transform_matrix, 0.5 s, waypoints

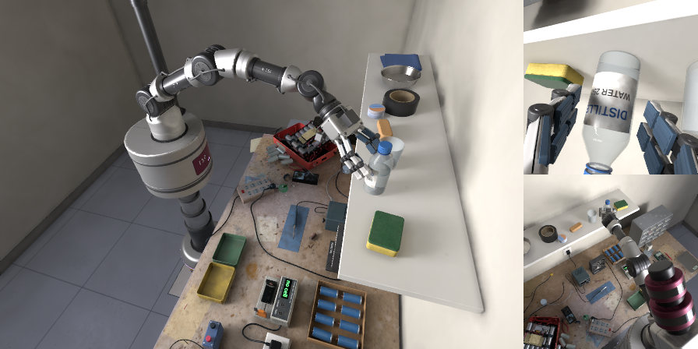R 843 -237 669, 71 -47 -53, 55 83 0, 74. Camera 780 -834 1179, -27 67 -69, 95 31 -8
matrix: -0.440 0.551 0.709 0.843 0.289 0.835 -0.469 -0.237 -0.850 -0.001 -0.527 0.669; gripper: 0.074

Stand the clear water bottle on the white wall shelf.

matrix: -0.442 0.549 0.709 0.767 0.291 0.836 -0.466 -0.188 -0.848 0.000 -0.530 0.699; gripper: 0.114
